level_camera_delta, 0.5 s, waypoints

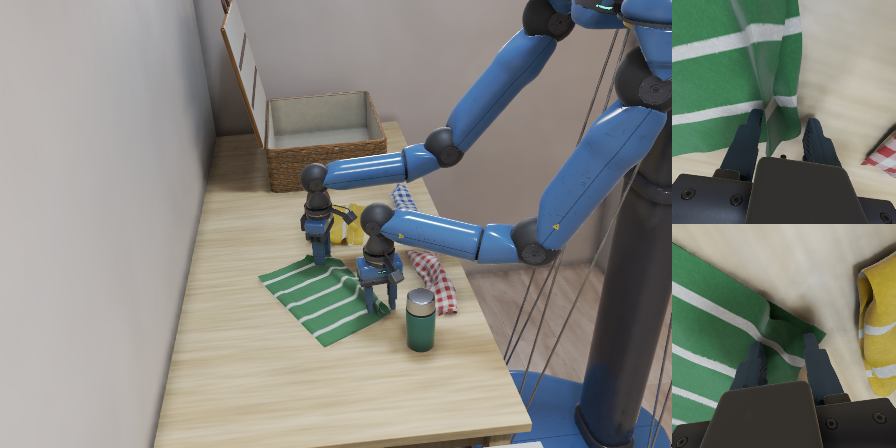R -90 906 1349, 0 100 0, 26 0 97, 38. L 48 901 1129, 0 100 0, 98 0 18, 42. Base. Camera 926, -3 52 86, 100 6 0

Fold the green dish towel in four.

R506451494500500500506 L494452496500513500500 B500500500
